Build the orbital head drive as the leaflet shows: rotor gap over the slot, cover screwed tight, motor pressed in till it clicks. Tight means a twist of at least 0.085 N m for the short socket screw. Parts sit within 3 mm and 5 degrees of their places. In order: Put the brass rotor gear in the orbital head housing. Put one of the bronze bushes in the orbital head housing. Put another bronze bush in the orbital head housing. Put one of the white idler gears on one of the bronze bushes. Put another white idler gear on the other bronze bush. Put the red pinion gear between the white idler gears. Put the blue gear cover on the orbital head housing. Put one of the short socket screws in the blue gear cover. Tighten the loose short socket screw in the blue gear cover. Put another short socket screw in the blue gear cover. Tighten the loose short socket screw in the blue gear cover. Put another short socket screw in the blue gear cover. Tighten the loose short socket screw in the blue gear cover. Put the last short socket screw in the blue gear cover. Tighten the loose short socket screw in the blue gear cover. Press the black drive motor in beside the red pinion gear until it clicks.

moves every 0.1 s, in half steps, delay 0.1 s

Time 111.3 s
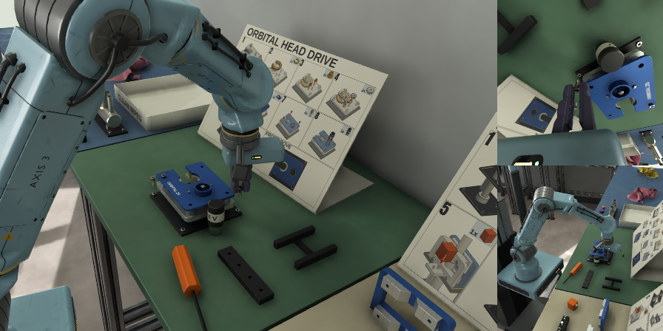C531 R503613421501600500405501468009e465524360

R491480506500424500500
R491478508500422500500
R489478508500424500500
R489490508500424500500
R489504508500424502500
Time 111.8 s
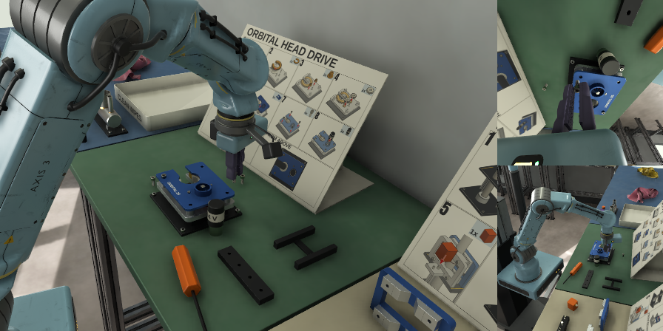C531 R501607422501600500450500413009e465524356

R495520505500426502500
R496528501502430500500
R498528500502446500500
R500522500500464500500
R500514500500482500500
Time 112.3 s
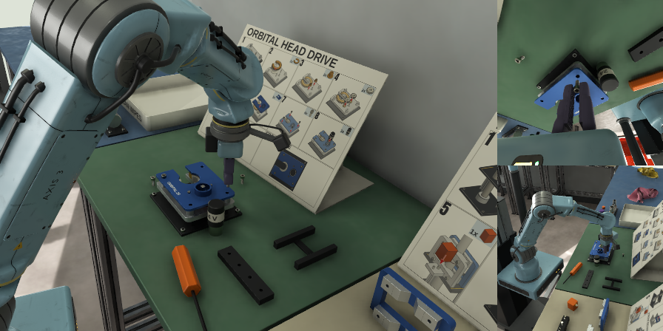C531 R499612423500600501512501401009e471526355

R500506500500494500500
hold
hold
hold
R500500500
R500502500498500498500
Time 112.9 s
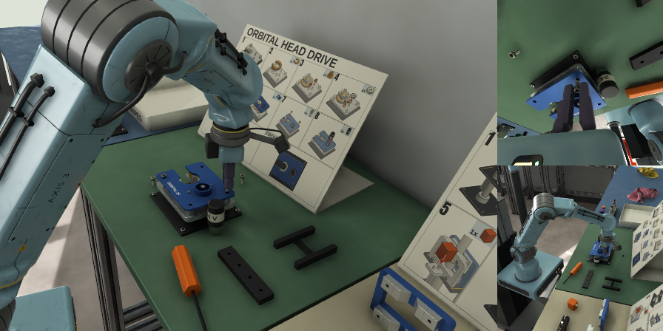C531 R499614423500600500521500402009e472527355

R500504500
R498506500
R500506500
R500508500
R500508500
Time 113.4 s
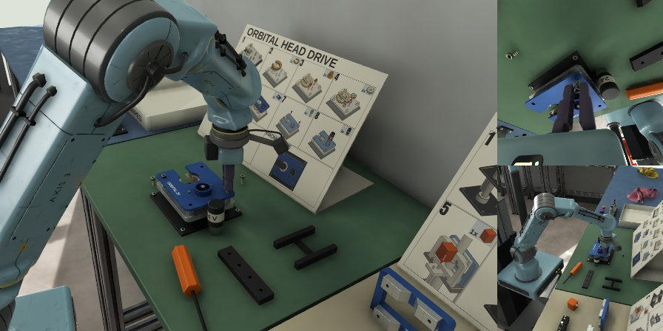C531 R499615423501600499521499402009e472527356

R500508500
hold
hold
hold
R500504500
R500508498
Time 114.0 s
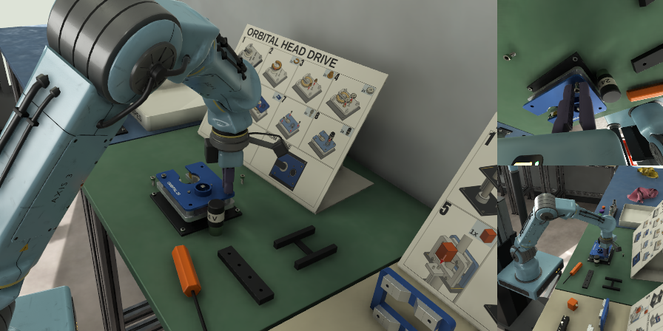C531 R499616423501600499521499402009e473528356

R500508498
R500506500500506500500
R500504500500530500500
R498504500500560500500
R496504501500586500500
